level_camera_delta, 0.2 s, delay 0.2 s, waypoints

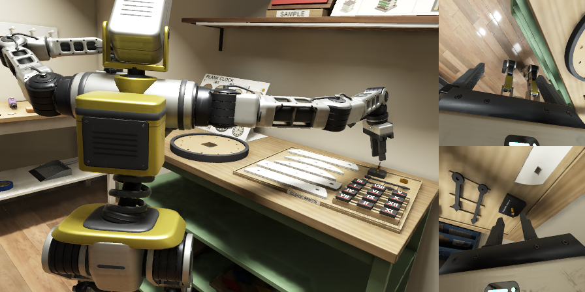R 584 303 1039, 28 96 2, -6 0 100, 34. L -359 216 1107, 0 100 0, 100 0 0, 110. Base. Camera 388, 2 29 96, 100 -8 0

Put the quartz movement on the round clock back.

R509529503500500501500 L500500500 B500500500
